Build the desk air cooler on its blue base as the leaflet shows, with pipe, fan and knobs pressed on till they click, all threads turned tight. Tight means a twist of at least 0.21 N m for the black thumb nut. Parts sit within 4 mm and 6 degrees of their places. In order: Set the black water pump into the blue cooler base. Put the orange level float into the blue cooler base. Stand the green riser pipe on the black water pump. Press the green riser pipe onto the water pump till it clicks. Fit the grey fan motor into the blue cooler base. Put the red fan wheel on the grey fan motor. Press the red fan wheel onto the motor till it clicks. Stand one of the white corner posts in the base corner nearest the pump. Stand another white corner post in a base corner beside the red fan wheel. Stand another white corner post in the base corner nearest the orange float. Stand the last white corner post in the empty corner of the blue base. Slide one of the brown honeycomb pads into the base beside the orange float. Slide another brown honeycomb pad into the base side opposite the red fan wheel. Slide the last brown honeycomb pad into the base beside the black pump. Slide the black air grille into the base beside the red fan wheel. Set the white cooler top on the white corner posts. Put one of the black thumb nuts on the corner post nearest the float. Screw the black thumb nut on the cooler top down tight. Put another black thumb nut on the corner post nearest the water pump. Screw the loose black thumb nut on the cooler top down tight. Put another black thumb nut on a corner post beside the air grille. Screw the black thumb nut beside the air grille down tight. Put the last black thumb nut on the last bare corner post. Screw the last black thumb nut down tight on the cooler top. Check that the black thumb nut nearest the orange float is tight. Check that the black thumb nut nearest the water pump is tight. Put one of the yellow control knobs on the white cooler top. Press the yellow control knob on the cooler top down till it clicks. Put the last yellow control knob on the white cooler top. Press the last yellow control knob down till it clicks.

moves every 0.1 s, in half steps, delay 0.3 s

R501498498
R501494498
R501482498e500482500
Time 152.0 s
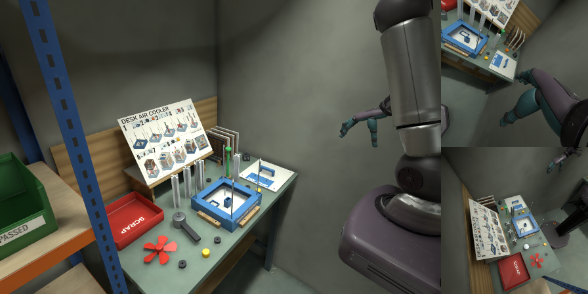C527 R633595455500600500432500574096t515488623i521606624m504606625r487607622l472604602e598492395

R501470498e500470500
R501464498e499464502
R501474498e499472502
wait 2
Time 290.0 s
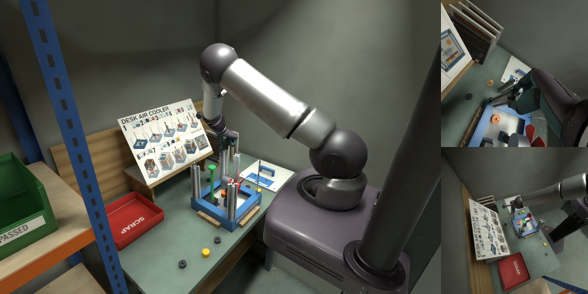C527 R507631495495600499568504573005t516530624i516556626m507545563r490543556l478542551e502522405

Rt499484501i498518499m500499507r500498506l500499504
Rt498485501i499505500m500500506r500499504l500499503
Rt499500500m500501506l501499505
Rt500507500i500496501m500500505r500500502
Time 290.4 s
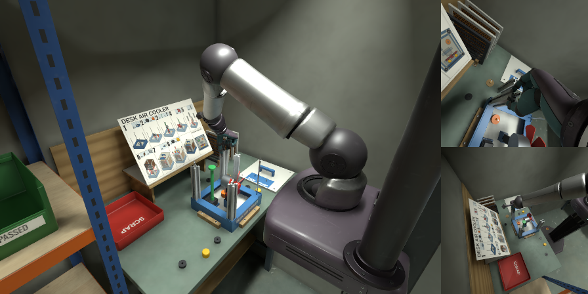C527 R507631495495600499568504573016t516526623i516568625m507544565r490541558l478541552e502522405

Rr500500502l501500504
Rr500500502l500500502
Rt500502500r500500502
Rr500500502
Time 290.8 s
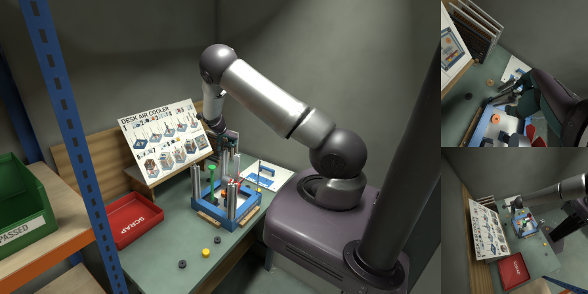C527 R507631495495600499568504573027t515517624i515573625m507543573r490540562l479539558e501522405

R503482499
R503452499
R504422500500508500500
R510402503500520500500
R522406514500542500500
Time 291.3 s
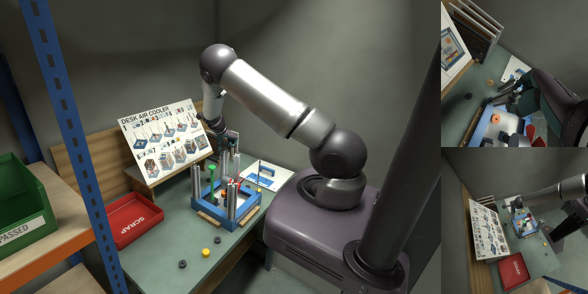C527 R507631495495600499568504573022t515521624i515572626m507543574r490540565l479539559e501522405

R540426527500566500500
R557464541500586500500
R573506554500598500500
R573548554500602500500
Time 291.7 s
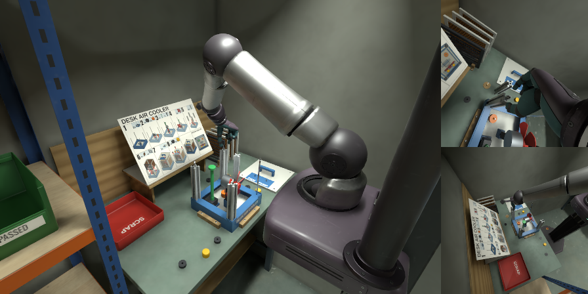C527 R508619495495600500574504568021t515521624i515572626m507543574r490540566l479539559e504516403

R563582543500602500500
R546598528500590500500
R528600515500570500500
R516580505500546500500
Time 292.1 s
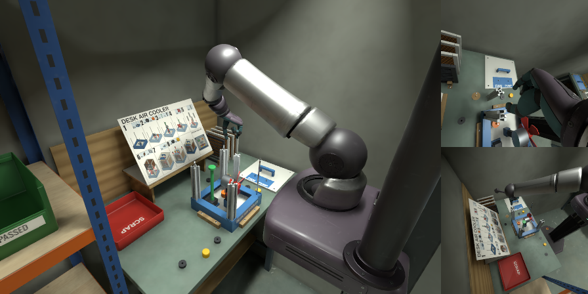C527 R517616503496600502596504527021t515521624i515572626m507543574r490540566l479539559e505525412

R507552500
hold
hold
hold
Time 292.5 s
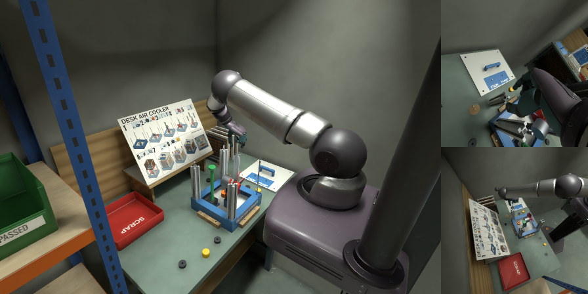C527 R522631507497600504599503486021t515521624i515572626m507543574r490540566l479539559e508542426

hold
hold
hold
R501498498
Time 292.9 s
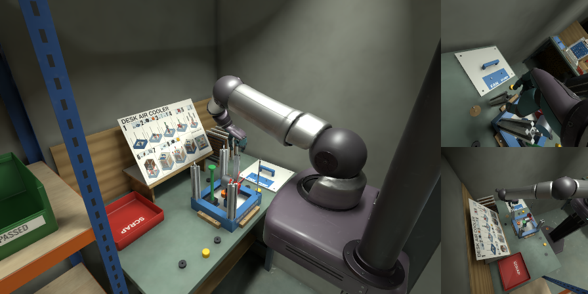C527 R522634507497600504598504481021t515521624i515572626m507543574r490540566l479539559e509545427

R499498497
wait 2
R504522498502504501500t500496500i500504500
R507544497502506501500
R507558497500506500500
R504554498500504500500
R503538499
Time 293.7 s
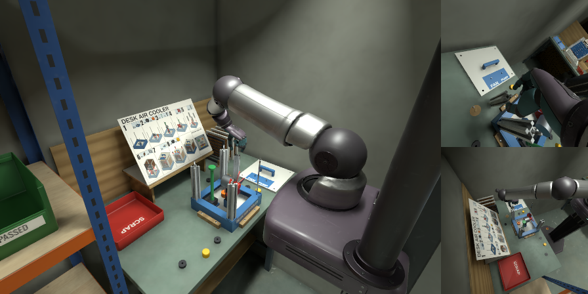C527 R522634507497600504598504481023t515521624i515573626m507543574r490540566l479539559e509545427

hold
hold
hold
hold
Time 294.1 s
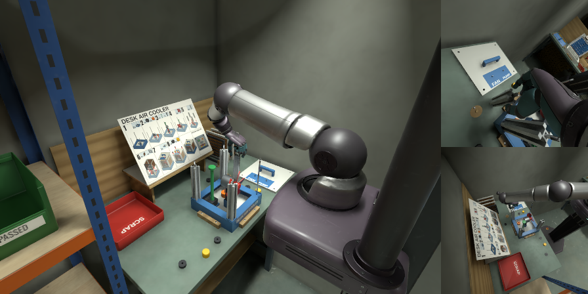C527 R523643507497600504598504479027t515518624i515576626m507543574r490540566l479539559e509551429

Rt500506500i500494500
hold
Rt500506500i500493500
Rt500504500i500493500
Rt500504500i500493500
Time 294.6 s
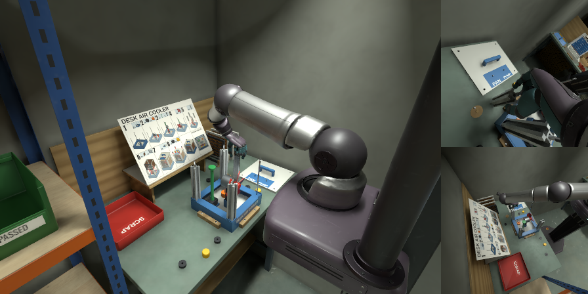C527 R523644507497600504598504479025t515519624i515575626m507543574r490540566l479539559e509552429

Rt500504500i501493500
Rt500504500i501493500
Rt500505500i501493500
Rt500499500i501493500
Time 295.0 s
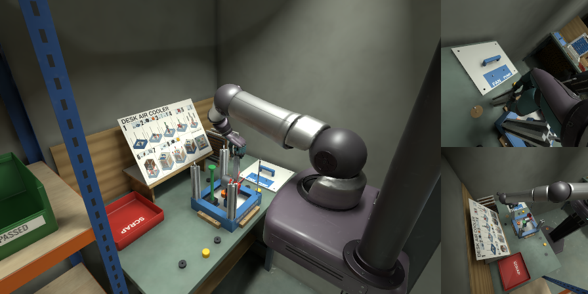C527 R523644507497600504598504479014t515525624i515566626m507543574r490540566l479539559e509552429

Rt500499500i501492499
Ri501491499
Rt501507499i501494498
Rt501513497i501491496m500500498r500500498l500501498
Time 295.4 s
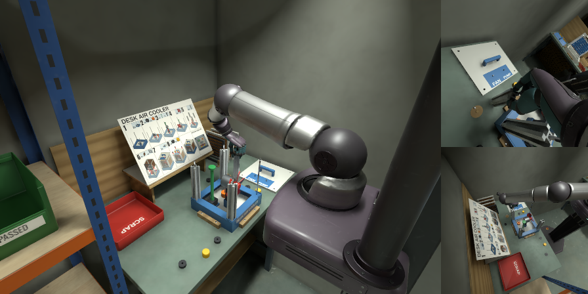C527 R523644507497600504598504479009t515528625i516560627m507543574r490540566l479539559e509552429

Rt501516496i502488494m500500497r500500497l501500497
R501494498m500500497l501500497
R502464497500504500500t501514497i502488496m500500497r500500497l501500497
R505428491500508500500t501513497m500500497r500500497
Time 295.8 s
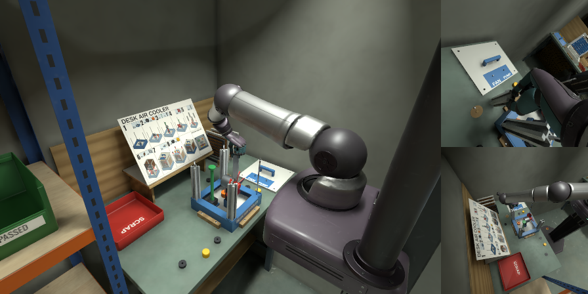C527 R523644507497600504598504479008t515526625i516554626m507543574r490540565l479539559e509552429

R510386480500516500500
R519356465500524500500m500500497r500500497l500500498
R525338452498526499500
R532330440498526499500i502487495m500500497r500501497l500501498
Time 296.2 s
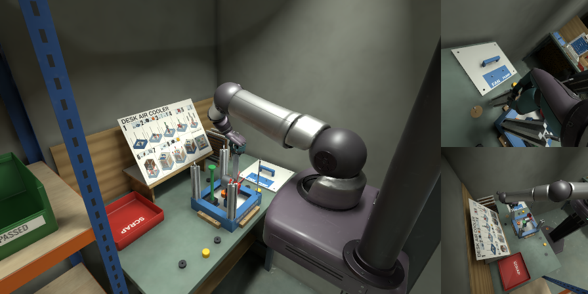C527 R523640507497600504597504477004t515530624i516555626m507543570r490540561l479539555e509549429

R537330431498526499500
R538332425498524499500m500500497l500501498
R542336420498524499500m500501498r499501499
R543340414498522499500
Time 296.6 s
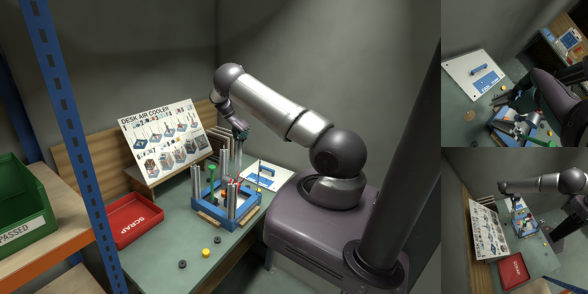C527 R526618501498600504594504466004t515530624i516555626m507543567r491540558l479540553e509533423

R547346407498524499500
R553358397497526501500m500501499r500502499l500501500
R561392385497530501500
R563432377497532501500
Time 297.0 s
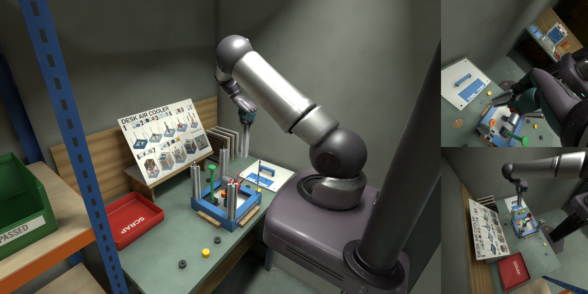C527 R531593490499600505589503454004t515530624i516555626m507544564r490542557l479541551e512515413

R554488395498528499500
R538528422498522499500
R522540457
hold
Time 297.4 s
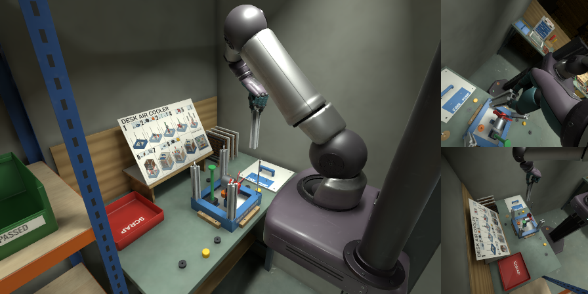C527 R540575474499600504582503442005t515530624i516555626m507545563r490543556l478542551e517501400

hold
hold
R505500496
hold
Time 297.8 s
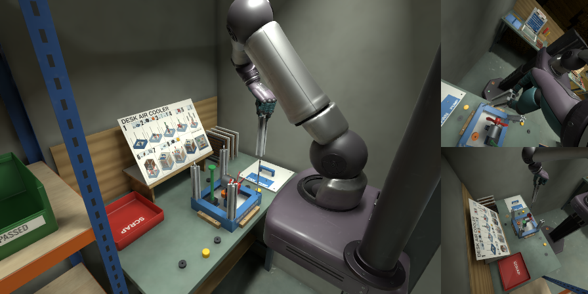C527 R544579464499600504576503435005t515530624i516555626m507545563r490543556l478542551e518498395

hold
R504504498503500499500
R502510497
R502514497504500500500
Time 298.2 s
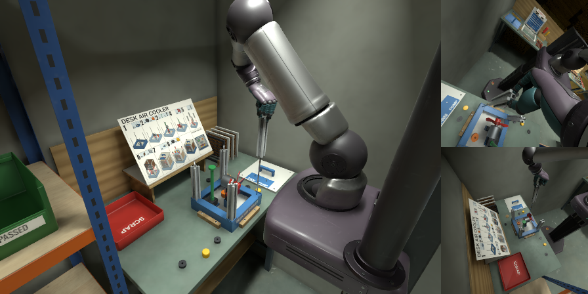C527 R544579464500600503576503435005t515530624i516555626m507545563r490543556l478542551e518498395

R502514497
R503518499
R504522498
R503520499
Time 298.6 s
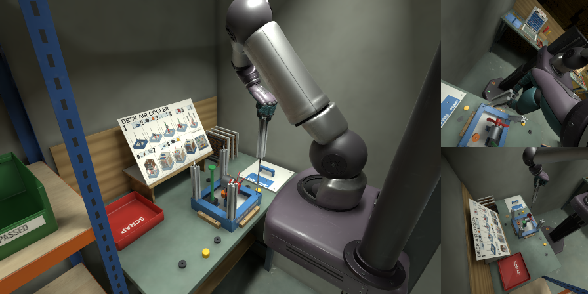C527 R544581463500600505576503435005t515530624i516555626m507545563r490543556l478542551e517498394

hold
hold
hold
hold
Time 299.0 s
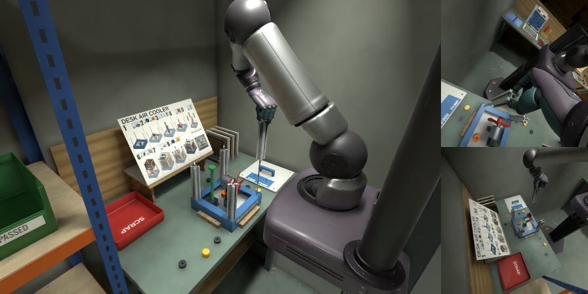C527 R544584463500600505576504435005t515530624i516555626m507545563r490543556l478542551e517498395

R513500498t502513497i503486495
R519502500t502514496i503485494
R522506499t502515496
R514512499
R505524499
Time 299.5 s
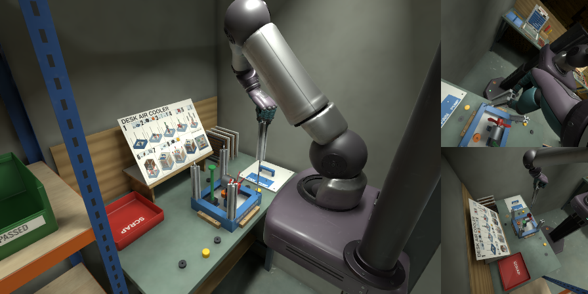C527 R545584463500600505576504435005t515530624i516555626m507545563r490543556l478542551e516499395

R498534499
R492550498
R490562497
R492574498
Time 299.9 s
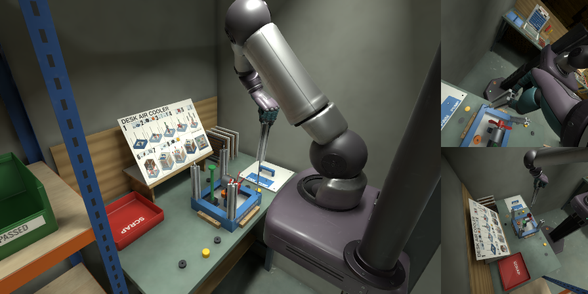C527 R547586464499600506576504435004t515531624i518555626m507545563r490543556l478542551e517499396

R495580497
R498584499
R499584497500502500500
R501584498
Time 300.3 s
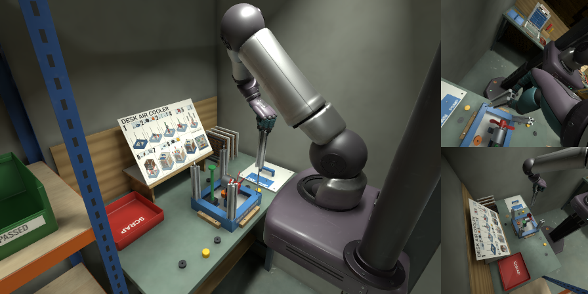C527 R545594463500600505576504435004t515531624i518555626m507545563r490543556l478542551e514502398

R501584498
R501584498
R501584498t503514496
R501584498501500503500
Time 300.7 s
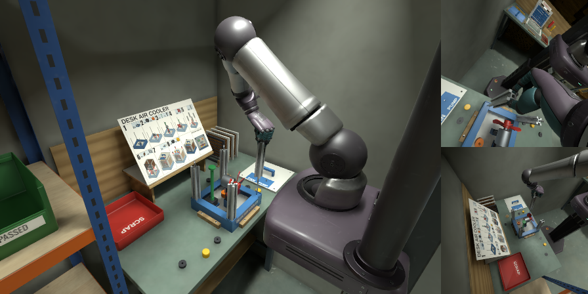C527 R545607463500600505575504434004t515531624i518554626m507545563r490543556l478542551e510508403

R501580498500500504500
R501566498
R501548498
R501532498
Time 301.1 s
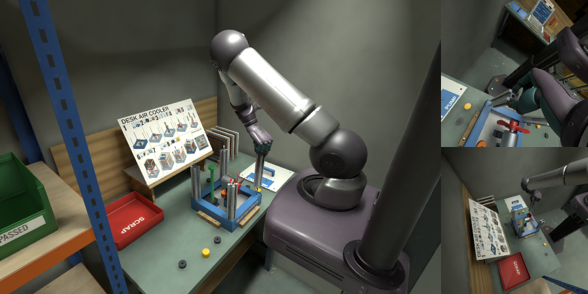C527 R545620463500600505575504434004t516530624i518554626m507545563r490543556l478542551e507515407

R501524498
R501516498
hold
hold
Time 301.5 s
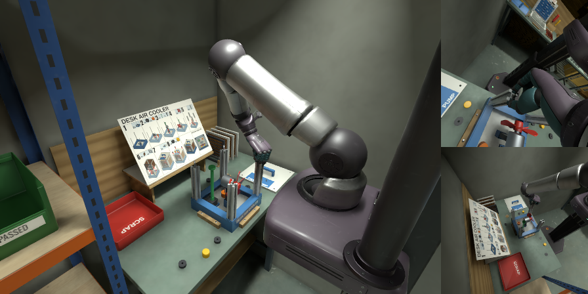C527 R544629463498600505575505434005t516530624i518554626m507545563r490543556l478542551e506520411

hold
Rt501508498i500493497
Rt500501500i500501500
Rt500498500i500502500
Rt500496500i500504500
Rt500490500i499515500m500499503r500499502l500499501
Rt500485500i498521499m500499507r500500504l500499503
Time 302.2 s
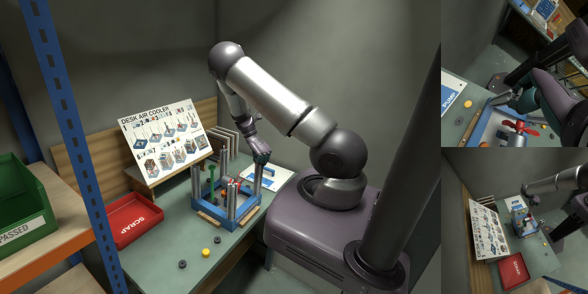C527 R544630463498600505575505434005t515530624i517555626m507545563r490543556l478542551e506521411

Rt500484500i498520499r500499504l500499503
Rt500485500i499506500m499500506r500497504l501499506
Rt499500500i499498501m499499505r500497504
Rt500507500r500499505l501499504
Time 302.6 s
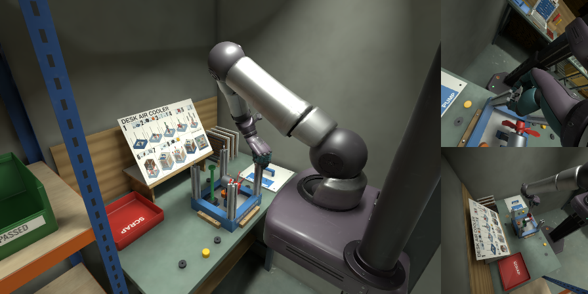C527 R545631463498600505575505434016t516525624i516568625m507544566r490543558l478541552e506521411

Rt500509500i500497500m500500502
Rr500500502
Rr500500501l500500501
hold
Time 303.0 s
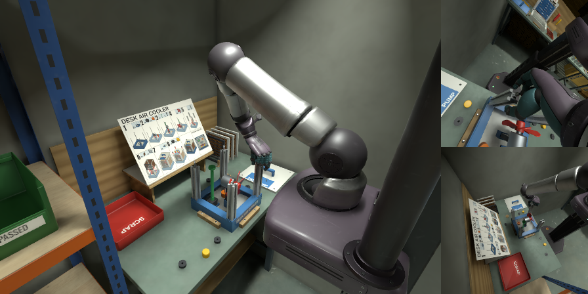C527 R544631463498600505575505434027t515516624i515574626m506543573r490540564l479540558e506522411

R503484499
R503456499
R503420499
R501388498
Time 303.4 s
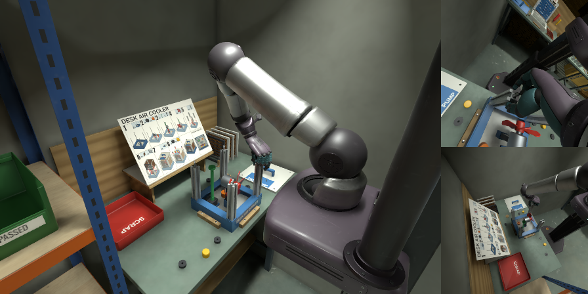C527 R544631463498600505575505434022t515521624i515573625m506543574r490540566l479539560e506522411

R501366498
R501352498e538420448
R503344499
R503338499
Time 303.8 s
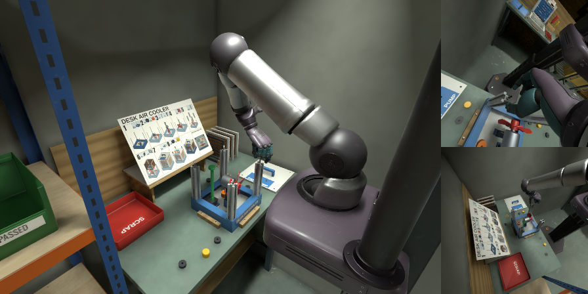C527 R544620463498600505575505434022t515521624i515573625m506543574r490540566l479539560e508516408

R503338499
R503336499
R504336498
R504336498
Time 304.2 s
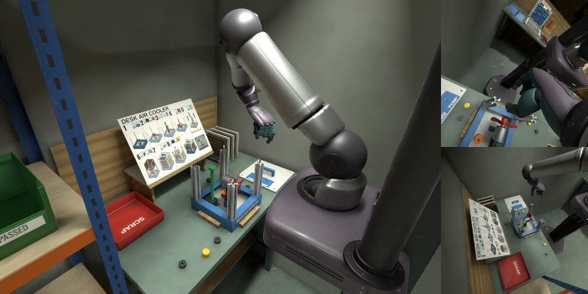C527 R544596463498600505575505434022t515521624i515573625m506543574r490540566l479539560e513504400

R503336499
R503336499
R503336499
R503336499
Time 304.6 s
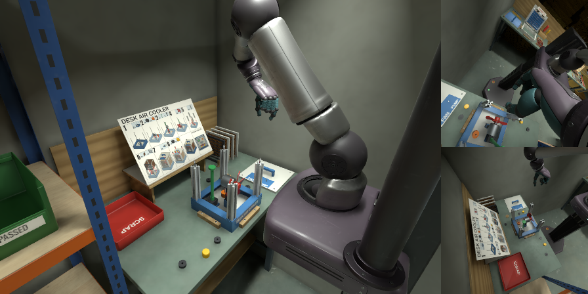C527 R544572463498600505575505434022t515521624i515573625m506543574r490540566l479539560e520495393

R503352499e534478495
R504394498e528484500
hold
R503476499
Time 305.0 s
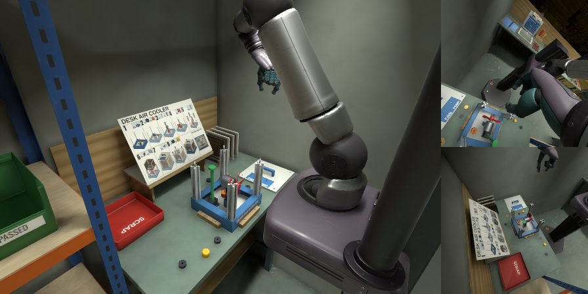C527 R544547463498600505575505434022t515521624i515573625m506543574r490540566l479539560e526490389

hold
hold
hold
hold
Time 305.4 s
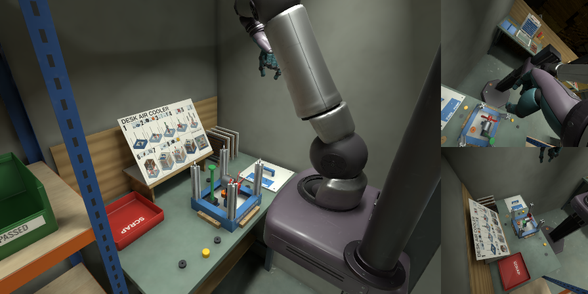C527 R544537463498600505575505434022t515521624i515573625m506543574r490540566l479539560e529488389

R496518500504484500500
R487538502508468498500
R477568503512446496500
R466590505516430493500
R450604514519416493500
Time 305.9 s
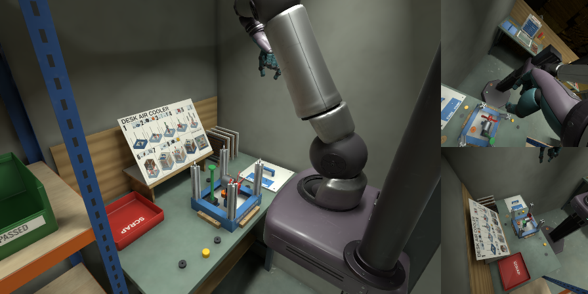C527 R544538464498600506577505436022t515521624i515573625m506543574r490540566l479539560e529488389

R432604524520408494500
R409588538520410494500
R388568549520416494500
R375544560518426494500
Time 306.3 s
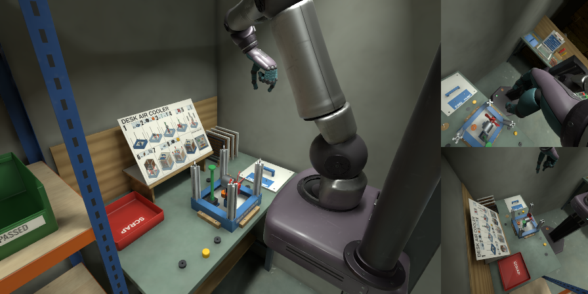C527 R539551465498599513594506467022t515521624i515573625m506543574r490540566l479539560e531485381

R366526566516434496500
R364516570514440497500
R365510572514442497500
R365508572514444497500
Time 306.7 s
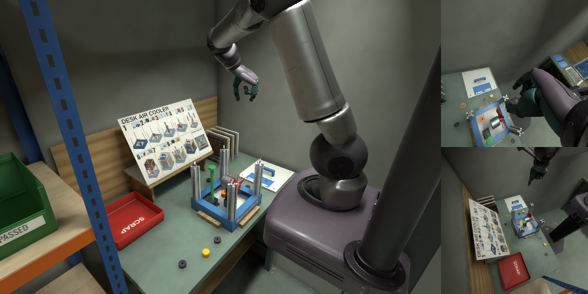C527 R522562473494598520599504510022t515521624i515573625m506543574r490540566l479539560e528486377

R365508572514444497500
R365508572514444497500
R367508573514446497500
R368508572514446497500
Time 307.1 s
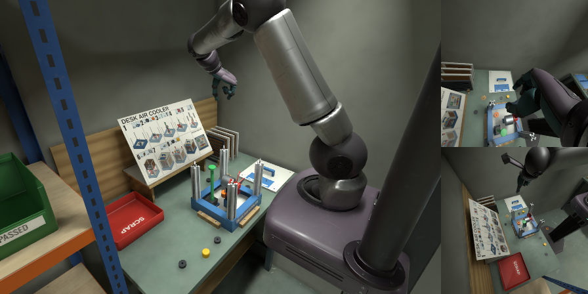C527 R501564484489596524592500540022t515521624i515573625m506543574r490540566l479539560e520491380

R374508569513448498500
R395506558511456497500
R418504546508466498500
R449502530505478499500
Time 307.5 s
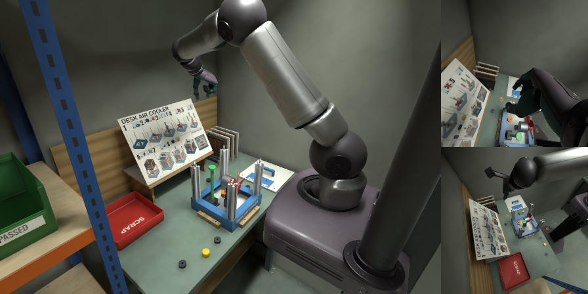C527 R480565495484595527577495564022t515521624i515573625m506543574r490540566l479539560e513498385

hold
hold
hold
hold
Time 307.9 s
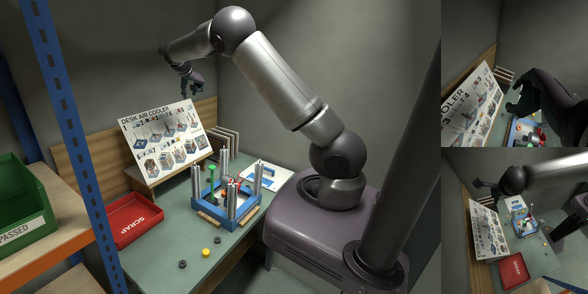C527 R467566502481594527564491576022t515521624i515573625m506543574r490540566l479539560e509503391

hold
hold
R504500500
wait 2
B500497500
B500489500
B500477500
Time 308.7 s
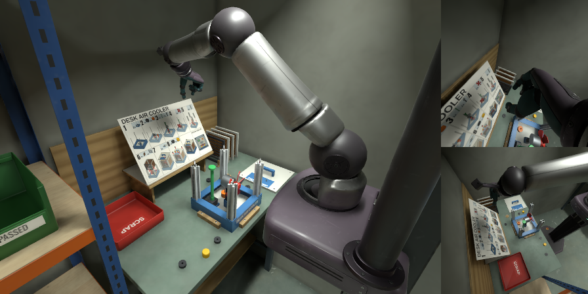C527 R467566502480594527563491577022t515521624i515573625m506543574r490540566l479539560e509504392

B500465500
B500454500
B500444499
B500437499
